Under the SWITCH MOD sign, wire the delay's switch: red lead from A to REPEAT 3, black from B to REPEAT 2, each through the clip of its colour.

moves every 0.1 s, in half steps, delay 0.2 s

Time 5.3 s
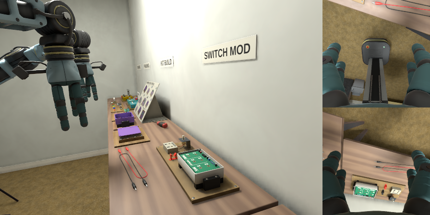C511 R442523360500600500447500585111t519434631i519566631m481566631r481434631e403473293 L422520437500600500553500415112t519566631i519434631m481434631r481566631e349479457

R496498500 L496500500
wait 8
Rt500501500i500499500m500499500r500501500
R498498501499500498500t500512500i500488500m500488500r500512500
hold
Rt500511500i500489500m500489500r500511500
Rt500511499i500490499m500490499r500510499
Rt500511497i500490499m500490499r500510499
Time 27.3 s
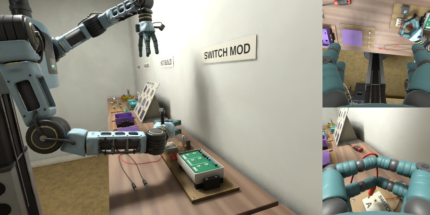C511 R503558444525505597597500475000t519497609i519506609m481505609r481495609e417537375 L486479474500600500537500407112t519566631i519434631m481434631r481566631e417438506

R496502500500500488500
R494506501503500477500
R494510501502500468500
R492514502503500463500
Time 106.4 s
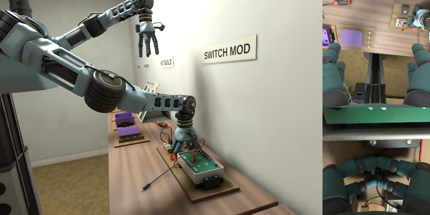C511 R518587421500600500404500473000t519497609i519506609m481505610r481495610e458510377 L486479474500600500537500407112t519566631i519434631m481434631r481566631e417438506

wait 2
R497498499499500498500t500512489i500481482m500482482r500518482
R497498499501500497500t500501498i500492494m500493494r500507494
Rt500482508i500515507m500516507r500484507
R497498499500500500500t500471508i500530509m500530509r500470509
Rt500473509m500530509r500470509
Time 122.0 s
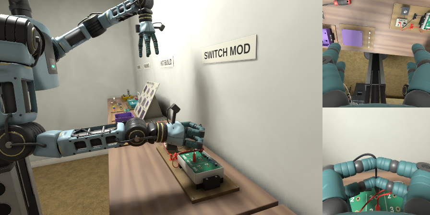C511 R530552390596519519520500402000t519496607i519505607m481504609r481495609e401538368 L486479474500600500537500407112t519566631i519434631m481434631r481566631e417438506

hold
R498502504
R498506504
R499514505
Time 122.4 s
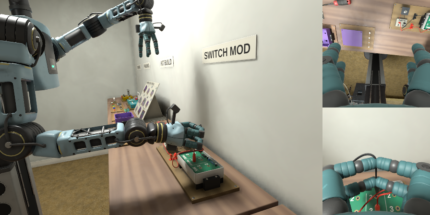C511 R530552390596519519520500402000t519496607i519505607m481504609r481495609e401538368 L486479474500600500537500407112t519566631i519434631m481434631r481566631e417438506

R500518507
R500520504
R499516503
R498512501
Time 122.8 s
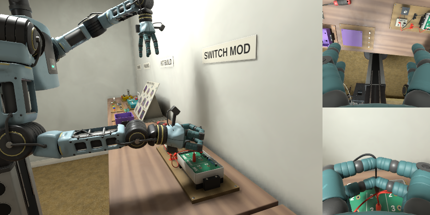C511 R530555391596519519520500402000t519496607i519505607m481504609r481495609e402538369 L486479474500600500537500407112t519566631i519434631m481434631r481566631e417438506

R498506501
R498502501
hold
hold
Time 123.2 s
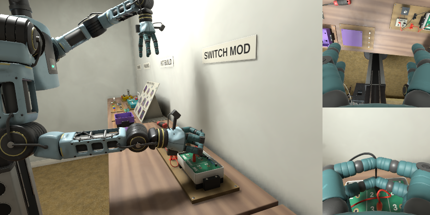C511 R531557391596519519520500402000t519496607i519505607m481504609r481495609e402538369 L486479474500600500537500407112t519566631i519434631m481434631r481566631e417438506

R497500499
R497502499
R496504498
R496506498
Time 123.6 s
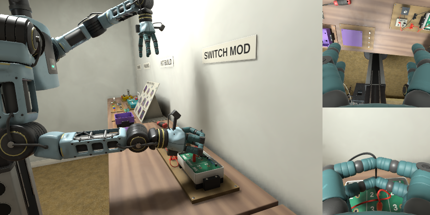C511 R531557391596519519520500402000t519496607i519505607m481504609r481495609e402538369 L486479474500600500537500407112t519566631i519434631m481434631r481566631e417438506

R496508498
R496510498
R497514499
R497516499
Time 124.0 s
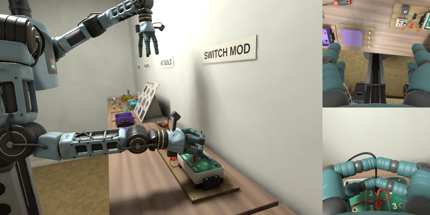C511 R530558390596519519520500402000t519496607i519505607m481504609r481495609e402538368 L486479474500600500537500407112t519566631i519434631m481434631r481566631e417438506

R498516501
R498518501
R498520501
R498524501
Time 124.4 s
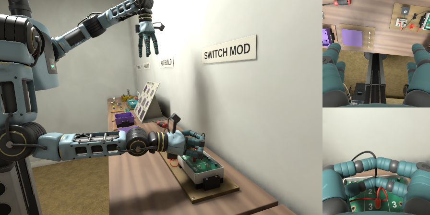C511 R530560390596519519520500402000t519496607i519505607m481504609r481494609e403538368 L485479474500600500537500407112t519566631i519434631m481434631r481566631e417438506

R498526501
R500528500
R497530499
R497534499
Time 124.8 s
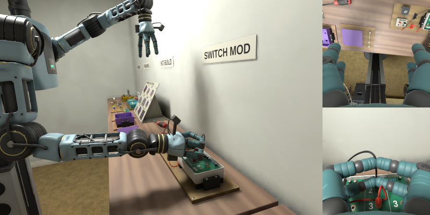C511 R530561390596519519520500402000t519496607i519505607m481504609r481494609e403538367 L485479474500600500537500407112t519566631i519434631m481434631r481566631e417438506

R497538499t500510492i500485486m500482482r500518482
R499542498t500508494i500487490m500484486r500516486
R500546500t500506496i500490492m500487489r500514489
R506504499501500502500t500505497i500492494m500489491r500511491
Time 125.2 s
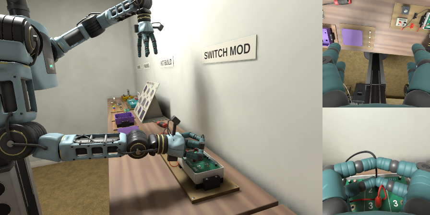C511 R530561390596518519520499402000t519496607i519506607m481505609r481494609e404538367 L484479475500600500537500407112t519566631i519434631m481434631r481566631e418438506

Rt500503498i500495496m500492494r500508494
R508508498t500501500i500498499m500495497r500505497
R505510497501500497500
Rt500502499i500496498m500494497r500506497
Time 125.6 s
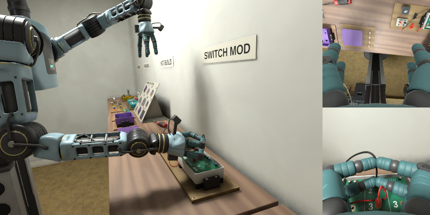C511 R531561390596520519520500402000t519495608i519507608m481505609r481494609e404538368 L485480475500600500537500407112t519566631i519434631m481434631r481566631e417438506

Rt500503498i500495497r500507496
R502510499i500494496m500493495r500508495
R502502499500500500500t500504497r500509495 L503502498
Ri500494495m500492495r500509494
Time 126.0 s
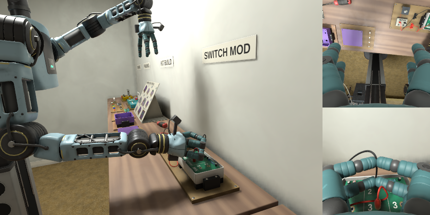C511 R531561390596519519520499402000t519495609i519507609m481505609r481493609e404538368 L485479474500600500537500407112t519566631i519434631m481434631r481566631e417438506

Ri500493495m500491494r500510494
Rt500505496i500492494r500510493
Rm500490493r500511493
R499500498500500500500i500491493m500490492r500512492
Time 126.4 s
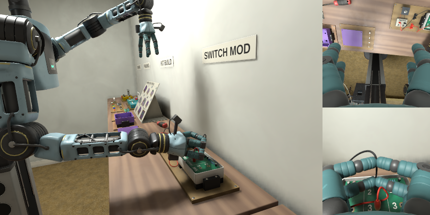C511 R531561390596519519519499402000t519495608i519506608m481505609r481493609e403538368 L485479474500600500537500407112t519566631i519434631m481434631r481566631e417438506

Rt500506496m500489492
Rt500506495i500491492m500489491r500513490
Ri500490492m500488491
R497498499t500507495m500488490
Rt500507495i500489492m500487490r500514489
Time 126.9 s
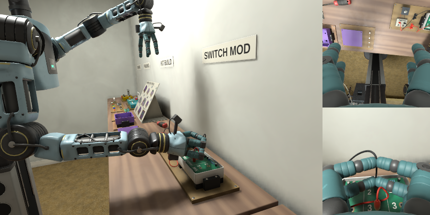C511 R531561390596520519519499402000t519495608i519506608m481505609r481493609e403538368 L486479474500600500537500407112t519566631i519434631m481434631r481566631e417438506

Rt500507494i500489491m500487489r500515488
R500500500i500488490m500486488
R500502500t500507495i500488491m500486489
R500508500t500497509i500498507m500497506r500505505
R500512500501498497500t500475523i500531525m500530524r500471524
R500512500t500449524i500554523m500558522r500445522
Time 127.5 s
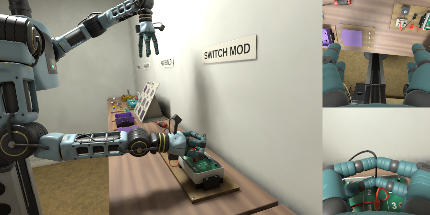C511 R531561390596520519519499402000t519495608i519506608m481504609r481494609e403538368 L486479474500600500537500407112t519566631i519434631m481434631r481566631e417438506

Rt500447513i500556513m500558514r500442515
Rt500466501m500537501r500462501
Rt500483497m500518497r500482497
Rm500507498r500493498
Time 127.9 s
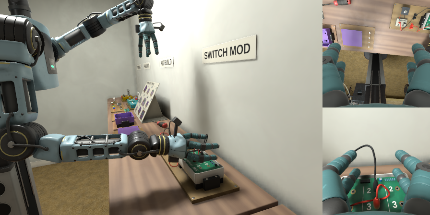C511 R532563390596519520520500402095t519444634i519555634m481555634r481445634e404538366 L486480474500600500537500407112t519566631i519434631m481434631r481566631e417438506

Ri500502499
R496498500500502500500
R496496500
R493492500
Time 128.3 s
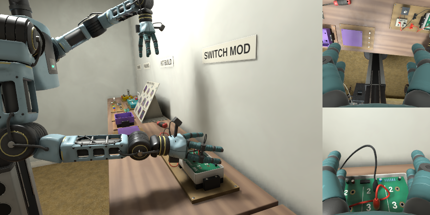C511 R531562390596518520520500402111t519434631i519566631m481565632r481435632e404538367 L486479474500600500537500407112t519566631i519434631m481434631r481566631e417438506

R488486500
R485480498
R480476498
R475472497
